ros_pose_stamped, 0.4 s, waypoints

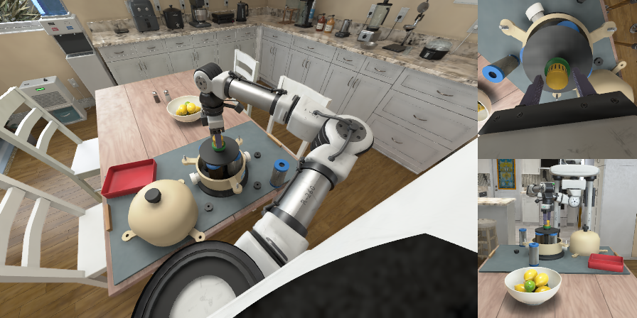R 684 -171 244, 0 -1 -100, -97 25 -1, 58. Base. Head -27 49. Camera 240 -35 654, 58 -30 -75, -45 -89 0
pose: {position: {x: 0.6839, y: -0.1710, z: 0.2445}, orientation: {x: 0.614, y: -0.790, z: 0.004, w: 0.001}}
gripper: {position: 0.0580}
base: {forward: 0.0000, left: 0.0000, turn_left: 0.000}
head: {pan: -0.471, tilt: 0.855}

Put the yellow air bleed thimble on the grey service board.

pose: {position: {x: 0.6831, y: -0.1713, z: 0.2405}, orientation: {x: 0.614, y: -0.790, z: 0.005, w: 0.001}}
gripper: {position: 0.0330}
head: {pan: -0.469, tilt: 0.855}
